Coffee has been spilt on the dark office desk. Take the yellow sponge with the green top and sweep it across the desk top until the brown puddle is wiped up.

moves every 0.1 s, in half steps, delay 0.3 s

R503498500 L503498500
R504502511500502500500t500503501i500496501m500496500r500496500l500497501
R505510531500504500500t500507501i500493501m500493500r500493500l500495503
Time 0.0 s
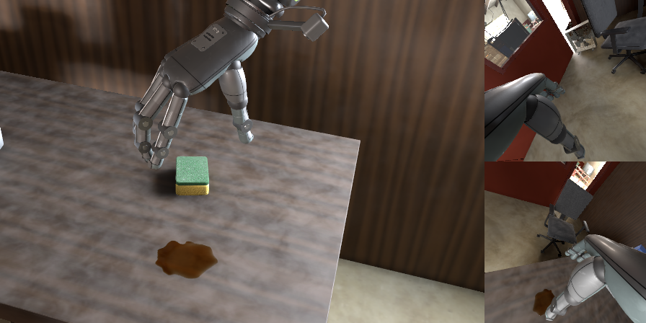C533 R490594402500600500412500452114t518487647i525624648m505625649r485625645l467623622e560536488 L532609200500600500588500548114t518513647i525376648m505376649r485375645l467377622e624600229

R504524559500510500500t500510501i500490501m500490500r500490500l500493504
R507536586500514500500t500511500i500490500m500489500r500490500l500494503
R508546606500516500500t500503501i500499500m500499500r500495500
R508550619502518501500t500513501i500495500m500497500r500496500l500497501
R508552621502518501500t500501500i500500499m500498500
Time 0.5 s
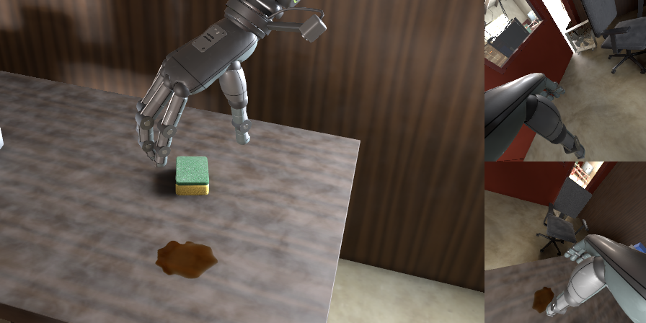C533 R490596406500600500412500453105t518494648i525616650m505618649r485618645l466619625e561532490 L532609200500600500588500548114t518513647i525376648m505376649r485375645l467377622e624600230

R507552623502518501500t500499499i500497500m500495500r500498500
R508552624500518500500t500494499i500501500m500499500
R508552624500520500500t500508500i500494501m500497500
R510552625500520500500t500500499i500499500m500499500
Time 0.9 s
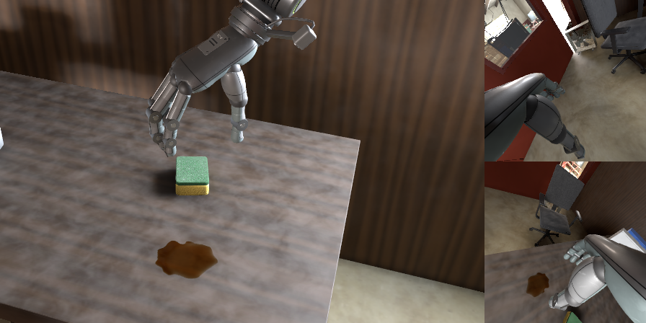C533 R491604424500600500407500462088t518505649i525610650m505612649r485611645l468609629e567515493 L532609200500600500588500548114t518513647i525376648m505376649r485375645l467377622e624600230

R510550625502520501500t500501500
R510550625502520501500t500496499
R508550624503520500500
R508550621503518500500
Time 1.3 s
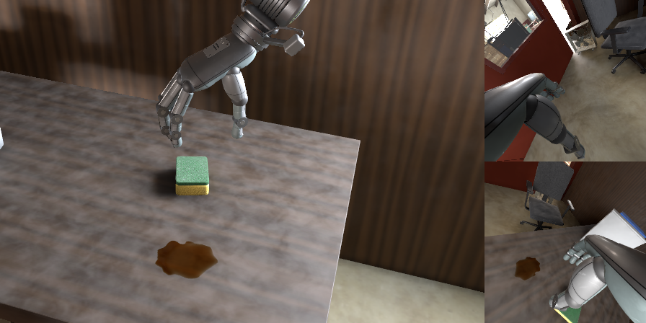C533 R491613443500600499404500472084t518506649i525607650m505609649r485611645l468608629e570508494 L532609200500600500588500548114t518513647i525376648m505376649r485375645l467377622e624600229

R508548616503518500500
R508542600502516501500
R507532578502512501500
R506520551502508501500
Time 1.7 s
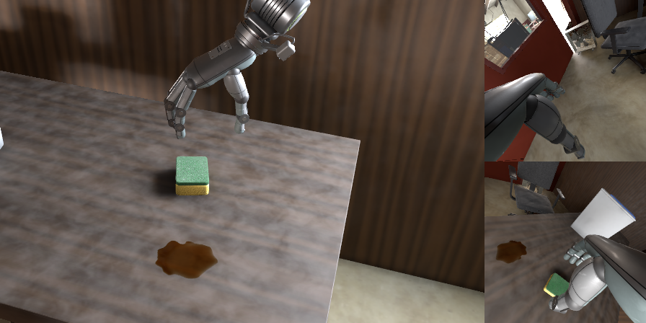C533 R492622463500600500402500482089t518502648i525609650m505609649r485611645l468608629e576513497 L532609200500600500588500548114t518513647i525376648m505376649r485375645l467377622e624600229

hold
R504502511
hold
R503498500500500500500
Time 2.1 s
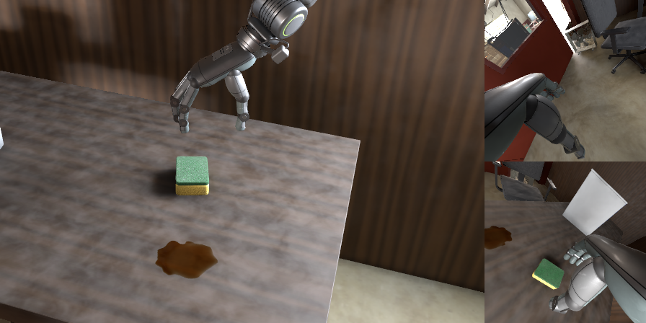C533 R492628477500600500401500489089t518502648i525609650m505609649r485611645l468608629e582520499 L532609200500600500588500548114t518513647i525376648m505376649r485375645l467377622e624600229

hold
hold
hold
hold
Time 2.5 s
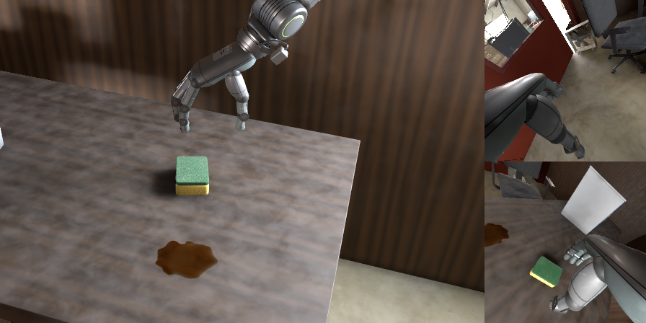C533 R492629479500600500400500490089t518502648i525609650m505609649r485611645l468608629e582521499 L532609200500600500588500548114t518513647i525376648m505376649r485375645l467377622e624600229

hold
hold
R504494498
R505492497
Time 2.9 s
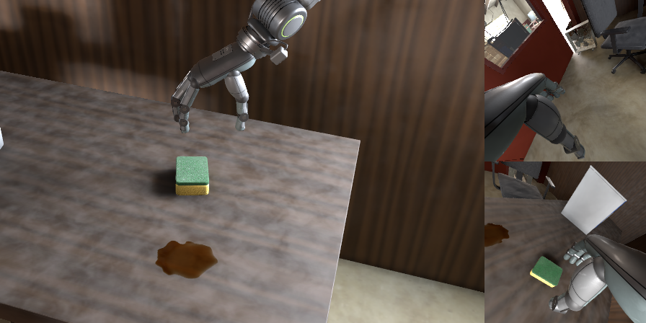C533 R492629479500600500400500490089t518502648i525609650m505609649r485611645l468608629e582522499 L532609200500600500588500548114t518513647i525376648m505376649r485375645l467377622e624600229

hold
R507492498
hold
hold
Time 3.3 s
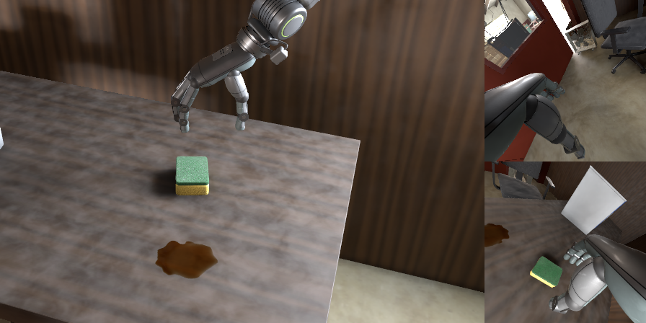C533 R492629478500600500400500490089t518502648i525609650m505609649r485611645l468608629e582521499 L532609200500600500588500548114t518513647i525376648m505376649r485375645l467377622e624600229

hold
R494514492
R480536483
R464566471500502500500
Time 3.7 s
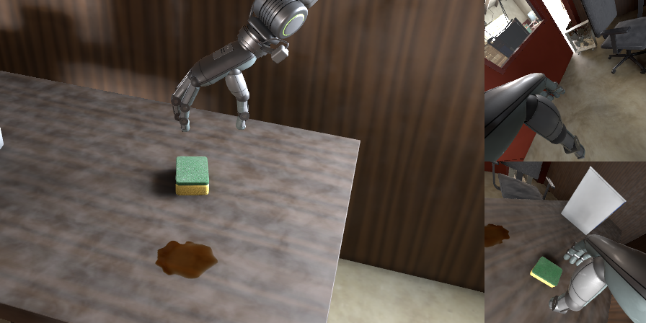C533 R493628478500600500400500490089t518502648i525609650m505609649r485611645l468608629e582520499 L532609200500600500588500548114t518513647i525376648m505376649r485375645l467377622e624600229

R455586466
R458598466
R467598471
R482584481
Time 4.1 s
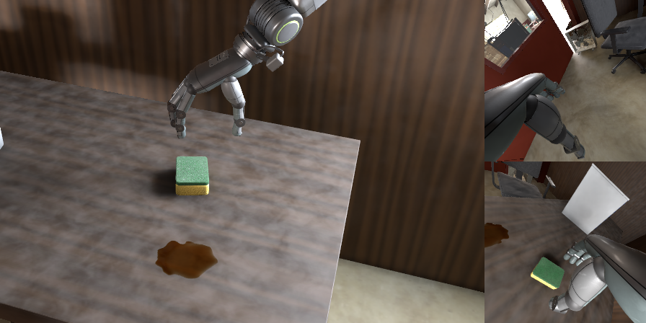C533 R490633477500600500400500490090t518502648i525609650m505609649r485611645l468608629e584531499 L532609200500600500588500548114t518513647i525376648m505376649r485375645l467377622e624600229

R494566489
R501540496
hold
R501506498
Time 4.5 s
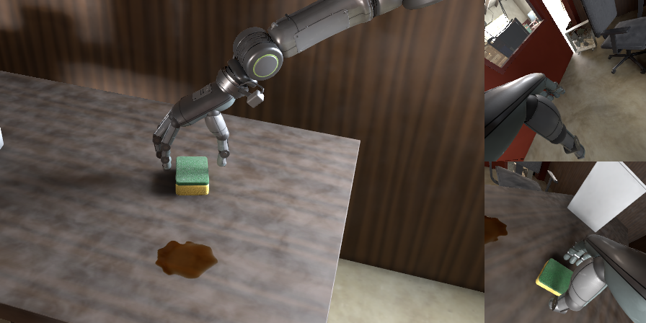C533 R484649472501600500400501491090t518502648i525609650m505609649r485611645l468608629e584557493 L532609200500600500588500548114t518513647i525376648m505376649r485375645l467377622e624600229

hold
hold
hold
hold
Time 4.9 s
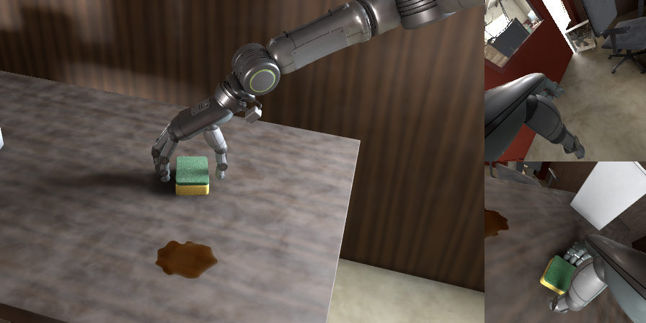C533 R483654472500600500400500491090t518502648i525609650m505609649r485611645l468608629e585563490 L532609200500600500588500548114t518513647i525376648m505376649r485375645l467377622e624600229

hold
R503496503
hold
hold
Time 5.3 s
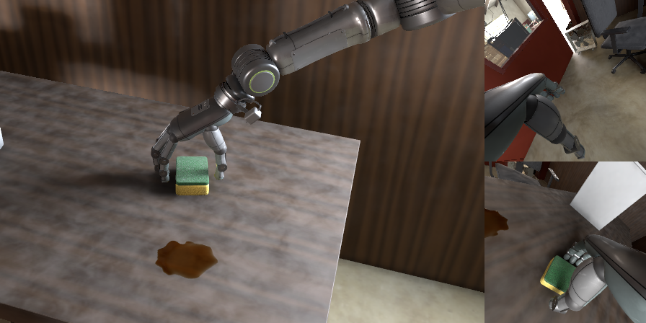C533 R483654472500600500400500491090t518502648i525609650m505609649r485611645l468608629e585564490 L532609200500600500588500548114t518513647i525376648m505376649r485375645l467377622e624600229

hold
hold
Rt500506501i500498500m500497500r500497500l500496501
Rt500509501i500495500m500493500r500493500l500493501
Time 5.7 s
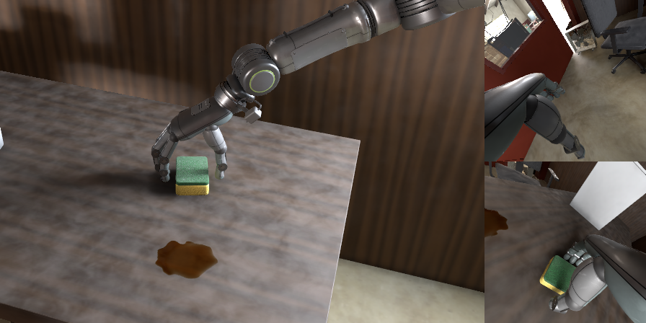C533 R483654472500600500400500491090t518502648i525609650m505609649r485611645l468608629e585563490 L532609200500600500588500548114t518513647i525376648m505376649r485375645l467377622e624600229

Rt500512500i500491500m500490500r500490500l499491500
Rt500510500i500490500m500489500r500489500l499494499
Rt500509500i500490500m500489500r500489500
Rt500503500i500490500m500495500r500495500l500501499
